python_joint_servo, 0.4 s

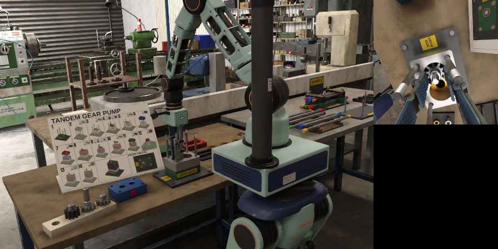R joints -23 31 -15 120 15 30 89, 435 75 104, 0 0 -100, 100 -3 0, 33. Torso joints 425. Base. Camera -723 800 608, 80 -54 -27, -57 -82 -5
arm.servo_j([-0.409, 0.545, -0.263, 2.099, 0.264, 0.530, 1.550])
arm.gripper.move(0.033)
torso.move(0.425)
base.move(0.000, 0.000, 0.000)

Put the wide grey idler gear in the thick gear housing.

arm.servo_j([-0.466, 0.403, -0.328, 2.078, 0.194, 0.691, 1.609])
